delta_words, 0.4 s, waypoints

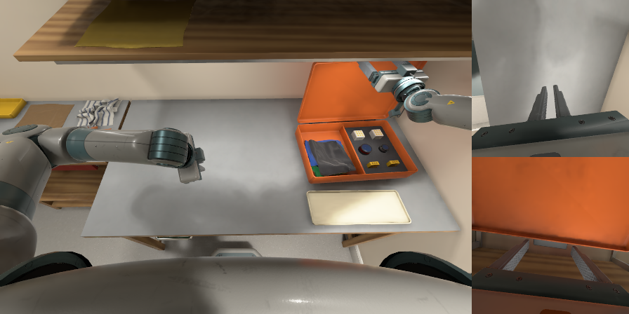R 485 394 650, -7 7 100, -100 0 -7, 110. L -123 582 325, 7 93 36, -25 -33 91, 17. Base. Head 0 58. Camera 1541, 0 85 53, 100 0 0

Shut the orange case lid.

R left 1 down 1 away 15 tipaway 0 L right 0 tipaway 0 B500500500 E499500
